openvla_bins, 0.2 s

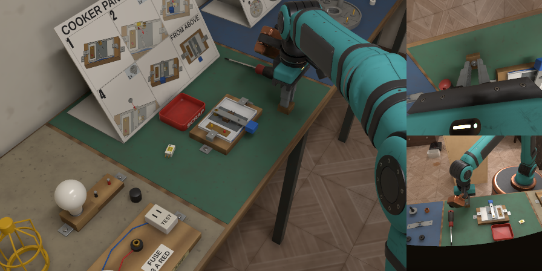R 210 -91 1139, 0 70 71, -56 59 -58, 16. Camera 788, 0 -70 -72

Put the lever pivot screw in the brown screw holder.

128 128 128 128 128 128 43
